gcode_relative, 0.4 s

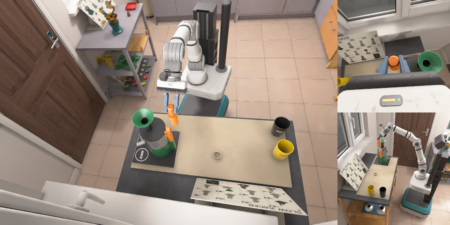R 681 131 462, 65 10 -75, 15 -99 -1, 29. Camera 1062 407 1153, -44 -34 -83, -39 91 -16

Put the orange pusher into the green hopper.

G91 G1 X15.6 Y-82.1 Z39.4 A0.2 B0.4 C-5.0 S0.2
